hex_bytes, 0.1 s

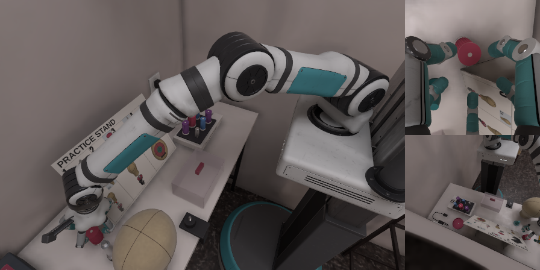R -318 650 274, -28 96 7, 1 -7 100, 74, tips 0 -45 147, 43 -14 147, 26 36 147, -26 36 147, -43 -14 147. Base. Camera 772, 2 70 71, 100 -3 0

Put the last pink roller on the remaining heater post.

7FE7E7851800800800881800800800800800800800800800800800800800800800800800800
